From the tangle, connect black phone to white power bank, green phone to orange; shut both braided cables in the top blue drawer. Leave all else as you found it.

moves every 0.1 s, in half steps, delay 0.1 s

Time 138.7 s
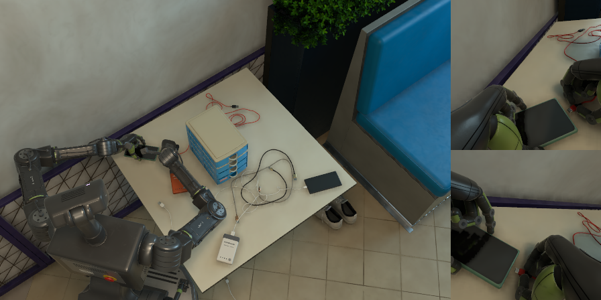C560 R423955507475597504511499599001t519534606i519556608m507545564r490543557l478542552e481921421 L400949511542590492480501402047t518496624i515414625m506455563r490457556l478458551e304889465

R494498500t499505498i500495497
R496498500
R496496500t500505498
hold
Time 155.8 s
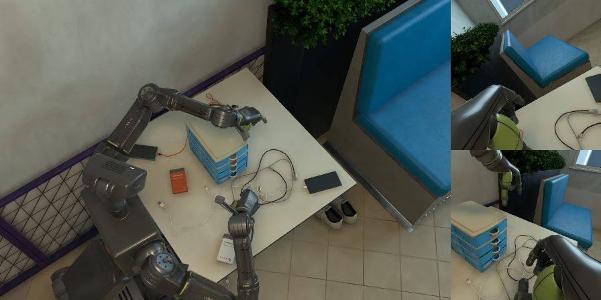C560 R505890422468587538567492574011t518528607i518566608m506543574r490540566l479539560e509899327 L523879490518598503423516439063t515506624i515399625m506457574r490460566l478461560e427848509

Lt500505499i500496499
Lt500504499
hold
hold
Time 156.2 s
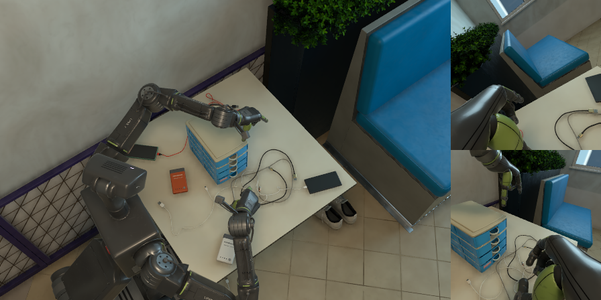C560 R505890422468587538567492574011t518528607i518566608m506543574r490540566l479539560e509899327 L523879490518598503423516439071t515512623i515395624m506457574r490460566l478461560e427848509

hold
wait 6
L488498528500494490500t500485502i500514502
L478498556500488478500t500483500i500517500
L474500570498484474500t500484497i500515497
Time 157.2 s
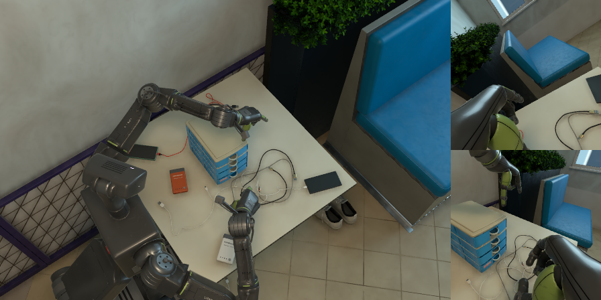C560 R505890422468587538567492574011t518528607i518566608m506543574r490540566l479539560e509899327 L523879490519598503423516438071t515512623i515395624m506457574r490460566l478461560e426849510

L474500570498484474500t500490491i500512487
L474500572496484478500t501489484i501511484e450520532
L474502574494482480500t501491486i502510487e450518528
L474502580492482484500t501488491i502510494e454520524
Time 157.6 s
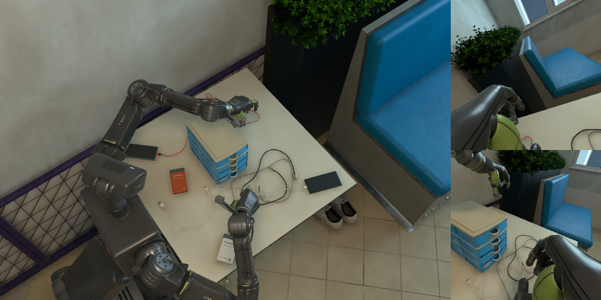C560 R505890422468587538567492574011t518528607i518566608m506543574r490540566l479539560e509899327 L519879507538592505436529429037t516490616i515420614m506457574r490460566l478461560e415854518

L472504586490480486500t501489496i501509498e456524522
L472504592488480488500t500497500i500503499e460520518
L470506594488480490500t500494498i501508497m500500498r500500498l501499498e460520516
L470506592488480490500t500500499i500502501m500499500r499500500l501500500e468516512
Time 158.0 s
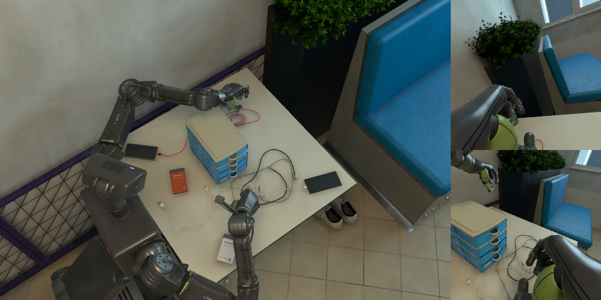C560 R505890422468587538567492574011t518528607i518566608m506543574r490540566l479539560e509899327 L514880525547588504451530418019t517477607i517430607m506457574r490460566l478461560e405858523

L472510588488480490500t500499500i500502501m500500501r500500501
L476524580488482494500t500501500i500500501m500500501r500500501l500500501
L478536568488486496500t500492498i501508497m500500498r500499498l500500499
L482554554490488498500t500498500i500499500m500500499r500499500l500499500
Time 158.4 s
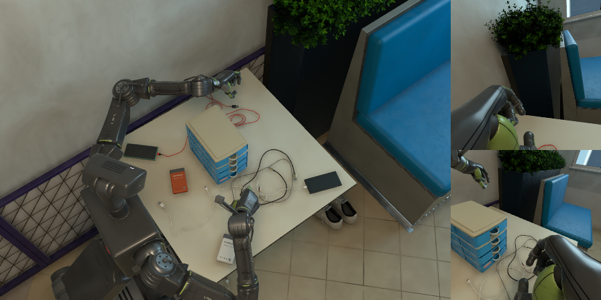C560 R505890422468587538567492574011t518528607i518566608m506543574r490540566l479539560e509899327 L509883544552585502465524410017t517477606i517432608m506456574r490460566l479461560e399862525

L486566542490490500500m500500501l500500501
L488578534490494502500r500500501l500500501e498526504
L490582532492496504500m500500501e502522502
L490586530492494504500
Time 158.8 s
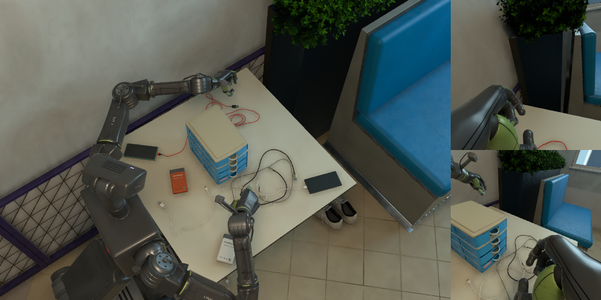C560 R505890422468587538567493574011t518528607i518566608m506543574r490540566l479539560e509899327 L506897554552585499471516406015t517474606i517432608m506456574r490459566l479461560e397868526

L490588528492494504500
L490584528492496504500
L490584528492496506500
L490584528492496506500e518526496
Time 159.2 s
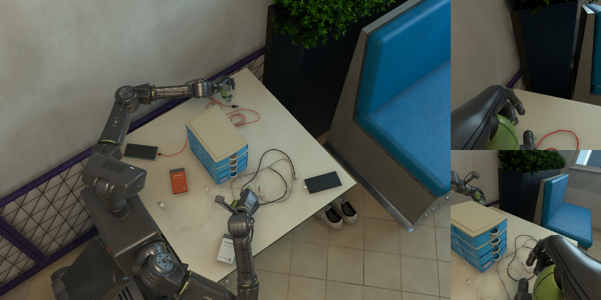C560 R505890422468587538567493574011t518528607i518566608m506543574r490540566l479539560e509899327 L504916561549587495474509404016t517475606i517432608m506456574r490459566l479461560e398875526

L490584528492494504500e518526494
L490580524492494502500
L492576520494496502500
L496566514
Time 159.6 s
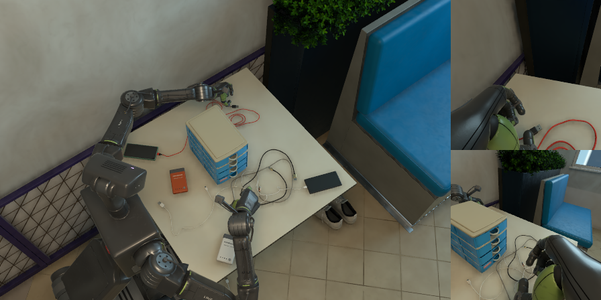C560 R505890422468587538567492574011t518528607i518566608m506543574r490540566l479539560e509899327 L502935567547588491477502403016t517475606i517432608m506456574r490459566l479461560e401881525

L498554506
L498530500500500500500
hold
hold
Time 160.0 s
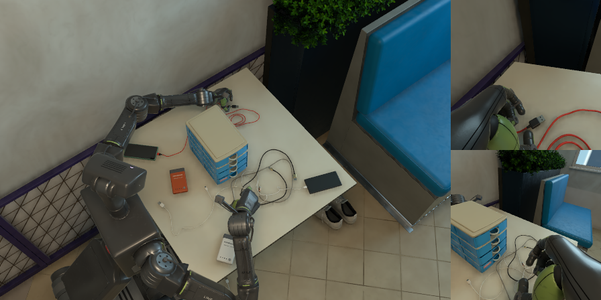C560 R505890422468587538567493574011t518528607i518566608m506543574r490540566l479539560e509899327 L502947569546588490478500402016t517475606i517432608m506456574r490459566l479461560e404887524

hold
L500498500
L504504500
L512512500500498500500
L514518500500496500500
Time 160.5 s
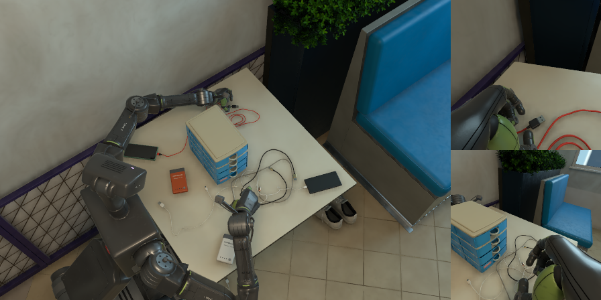C560 R505890422468587538567492574011t518528607i518566608m506543574r490540566l479539560e509899327 L502947569546588490478500402016t517475606i517432608m506456574r490459566l479461560e405887524

L512518500
L508518502
L504516500500498500500
L500512498
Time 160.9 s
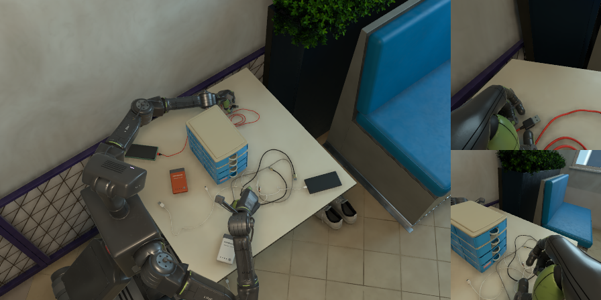C560 R505890422468587538567493574011t518528607i518566608m506543574r490540566l479539560e509899327 L505952570546588490480500402016t517475606i517432608m506456574r490459566l479461560e409890522

L498504498
hold
hold
L498502500
L500504500t500495500i500505500
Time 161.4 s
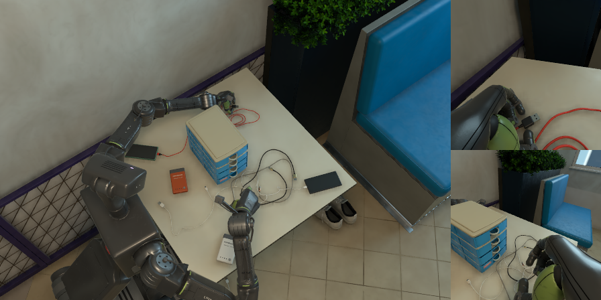C560 R505890422468587538567492574011t518528607i518566608m506543574r490540566l479539560e509899327 L506953570546588491481500402015t517474606i517432608m506456574r490459566l479461560e410891521

hold
hold
Li501505500
Li501505500
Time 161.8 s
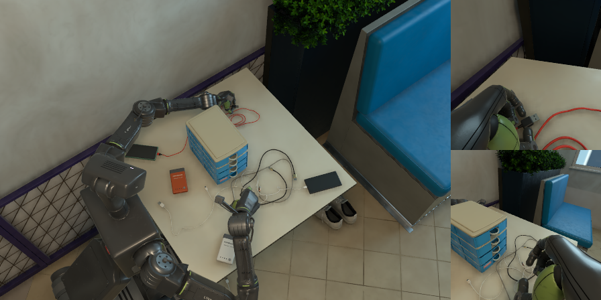C560 R505890422468587538567492574011t518528607i518566608m506543574r490540566l479539560e509899327 L506953570546588491481500402009t518471606i518436608m506457574r490459566l479461560e410891521

Lt500498500
Lt499497500i500505500
Lt499496500i500505500
Lt500499500i500501499
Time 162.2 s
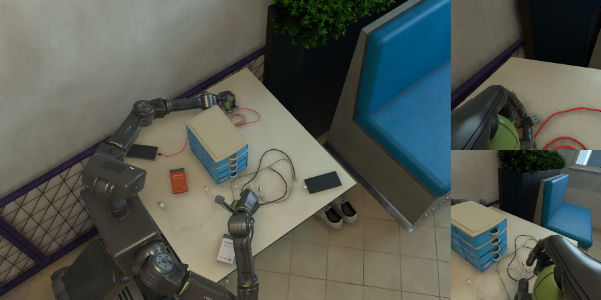C560 R505890422468587538567492574011t518528607i518566608m506543574r490540566l479539560e509899327 L506953570547588491481500402005t518469606i518441608m506457574r490459566l479461560e410891521

Lt500496499i501504498m500500498r500500498l500500498
Lt500493498i501506497m500500497r500500497l501500497
Li501507497m500500497
Lt500494498m500500497r500500497l501499497
Lm500500497r500500497
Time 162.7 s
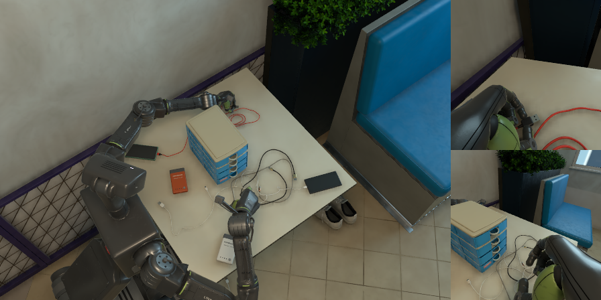C560 R505890422468587538567492574011t518528607i518566608m506543574r490540566l479539560e509899327 L506953570547588491481500402004t518467606i518441608m506456571r490459563l479461557e410891521

Lm500500497l500500498
Lm500500497r500500497l500500498
hold
L496502500m500500497r500499497l500499498
L496494500
